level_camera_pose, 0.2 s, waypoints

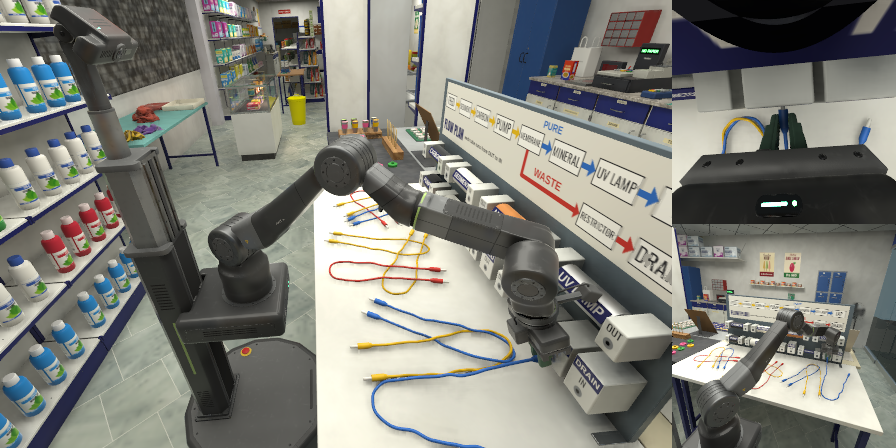R 369 553 412, 35 94 3, 7 0 -100, 12. Base. Camera 635, -2 51 86, 100 5 0
R592638353535594503507500400012 B500500500

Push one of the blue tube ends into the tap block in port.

R596638353538592502506500400000
